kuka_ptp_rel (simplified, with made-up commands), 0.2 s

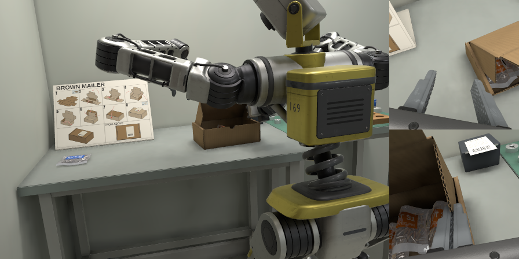R joints 106 15 -128 120 21 -85 129, 502 -56 107, 93 0 -38, -1 -100 -2, 2. L joints 127 60 -116 116 82 -61 23, 503 231 219, 60 -13 -79, -51 -82 -25, 50. Torso joints 338. Base. Camera -759 492 386, 95 -23 -23, -25 -97 -7

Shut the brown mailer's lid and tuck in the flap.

R: GRIP(0.0)
L: PTP_REL {A1 0.14, A2 -5.28, A3 2.63, A4 -8.66, A5 11.03, A6 -5.47, A7 -19.16}
L: GRIP(56.2)
